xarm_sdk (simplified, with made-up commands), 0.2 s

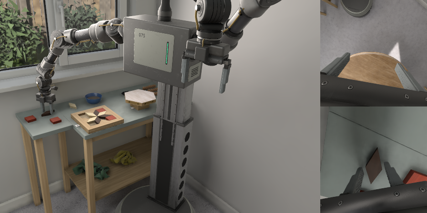R 188 -761 25, 0 0 -100, -33 94 0, 51. L 466 404 603, 0 0 -100, 0 100 0, 110. Base. Camera 1190 710 892, -77 -47 -43, -55 83 6
right.set_servo_cartesian([187.9, -761.0, 25.3, 179.9, 0.0, -160.8])
right.set_gripper_position(392)
left.set_servo_cartesian([465.5, 403.9, 602.9, 180.0, 0.0, -180.0])
left.set_gripper_position(850)
base.move(0.0, 0.0, 0.0)

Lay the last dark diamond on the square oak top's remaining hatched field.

right.set_servo_cartesian([187.5, -760.8, 25.2, 179.9, -0.1, -160.8])
right.set_gripper_position(103)
left.set_servo_cartesian([465.6, 404.0, 602.8, 180.0, 0.0, -180.0])
